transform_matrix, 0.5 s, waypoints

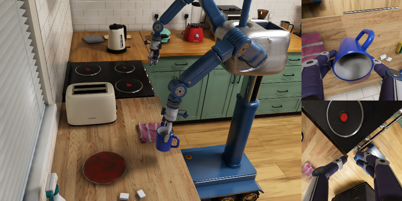R 561 -169 189, 13 13 -98, -63 -76 -18, 21, tips 0 -20 145, 12 18 147, -12 18 146. L 629 490 132, 20 15 -97, 15 97 18, 71, tips 0 46 145, 12 -43 147, -12 -42 147. Camera 908 1398 931, -18 -82 -54, -98 19 5
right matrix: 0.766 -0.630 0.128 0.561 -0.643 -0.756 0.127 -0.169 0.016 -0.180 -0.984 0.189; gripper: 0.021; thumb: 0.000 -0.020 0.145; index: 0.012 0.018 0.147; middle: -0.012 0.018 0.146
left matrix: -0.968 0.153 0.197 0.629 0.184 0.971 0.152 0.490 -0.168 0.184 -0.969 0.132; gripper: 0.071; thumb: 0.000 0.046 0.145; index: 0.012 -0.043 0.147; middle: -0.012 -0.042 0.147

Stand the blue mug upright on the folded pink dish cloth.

right matrix: 0.766 -0.630 0.129 0.560 -0.643 -0.755 0.128 -0.170 0.017 -0.181 -0.983 0.189; middle: -0.012 0.019 0.146
left matrix: -0.968 0.155 0.199 0.640 0.186 0.971 0.148 0.337 -0.170 0.181 -0.969 0.127; gripper: 0.056; thumb: 0.000 0.020 0.142; index: 0.012 -0.018 0.143; middle: -0.012 -0.017 0.142
